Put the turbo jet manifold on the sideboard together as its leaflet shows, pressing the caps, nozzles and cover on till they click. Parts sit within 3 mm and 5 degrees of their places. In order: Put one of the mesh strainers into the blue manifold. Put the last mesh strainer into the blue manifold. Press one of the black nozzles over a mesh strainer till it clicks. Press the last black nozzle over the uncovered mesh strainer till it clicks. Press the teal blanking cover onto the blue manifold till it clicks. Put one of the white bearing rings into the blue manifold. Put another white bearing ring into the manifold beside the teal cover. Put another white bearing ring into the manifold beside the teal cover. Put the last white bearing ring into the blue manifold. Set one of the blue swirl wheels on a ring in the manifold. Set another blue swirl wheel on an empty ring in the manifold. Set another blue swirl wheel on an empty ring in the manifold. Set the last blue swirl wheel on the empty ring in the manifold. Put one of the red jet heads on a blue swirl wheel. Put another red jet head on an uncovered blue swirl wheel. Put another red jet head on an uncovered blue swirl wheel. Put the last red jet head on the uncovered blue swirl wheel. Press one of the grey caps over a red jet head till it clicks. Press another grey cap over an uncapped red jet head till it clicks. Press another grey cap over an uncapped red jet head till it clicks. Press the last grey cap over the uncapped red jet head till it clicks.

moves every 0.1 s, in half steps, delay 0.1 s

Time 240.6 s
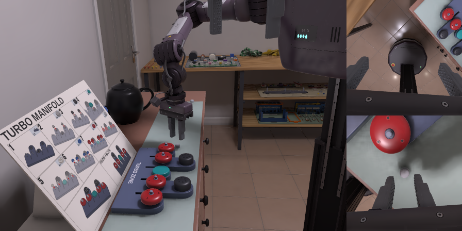C521 R497608477500600500424500565030e515508542 L526512367500600500444500583110e605441369

R502540499
R502538499
R502524499
R503512501
hold
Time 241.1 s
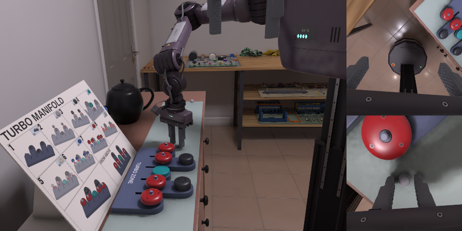C521 R496616477500600500424500565030e514510540 L526512367501600500443500583110e605441369

hold
R504498498500498500470
hold
hold
hold
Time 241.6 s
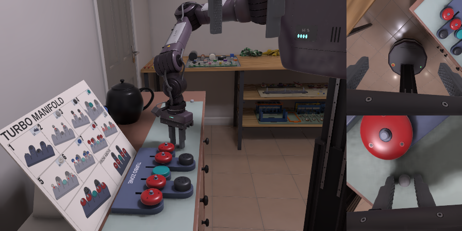C521 R497616477500600500423500564030e514510540 L526512367500600500443500582110e605441369

hold
hold
hold
hold
R502466499
R501434493
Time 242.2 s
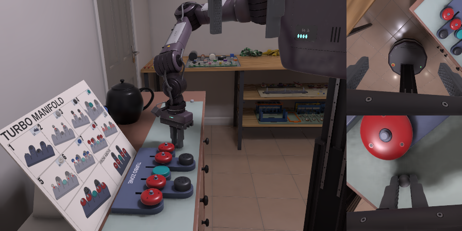C521 R497615478500600500423500564016e514509541 L526512367500600500443500583110e605441369

R498420470e488480488
R493422442502502499500
R486444415
R483470399
R482486390e446488399
